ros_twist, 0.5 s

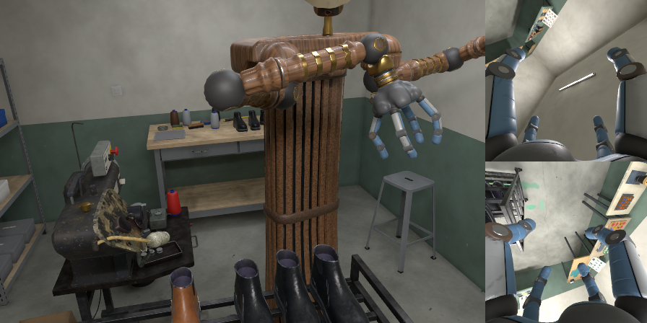R 591 -129 1480, 40 25 -88, 75 47 47, 120, tips 0 -88 179, 65 0 184, 0 51 184, -65 0 184. L 662 441 1780, 75 -66 0, 66 75 -4, 195, tips 0 110 179, 110 0 179, 0 -110 179, -110 0 179. Base. Camera 1268 -985 1823, -84 41 -36, 45 89 -4

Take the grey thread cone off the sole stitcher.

right_twist: {linear: {x: 0.000, y: 0.001, z: 0.000}, angular: {x: 0.00, y: 0.00, z: 0.00}}
right_gripper: {position: 0.086}
right_thumb: {thumb_x: 0.000, thumb_y: 0.000, thumb_z: 0.000}
right_index: {index_x: -0.019, index_y: 0.000, index_z: -0.008}
right_middle: {middle_x: 0.000, middle_y: -0.049, middle_z: -0.018}
right_ring: {ring_x: 0.017, ring_y: 0.000, ring_z: -0.008}
left_twist: {linear: {x: 0.000, y: 0.001, z: 0.000}, angular: {x: 0.00, y: 0.00, z: 0.00}}
left_gripper: {position: 0.195}
left_thumb: {thumb_x: 0.000, thumb_y: 0.000, thumb_z: 0.000}
left_index: {index_x: 0.000, index_y: 0.000, index_z: 0.000}
left_middle: {middle_x: 0.000, middle_y: 0.000, middle_z: 0.000}
left_ring: {ring_x: 0.000, ring_y: 0.000, ring_z: 0.000}
cmd_vel: {linear: {x: -0.006, y: -0.010}, angular: {z: -0.078}}
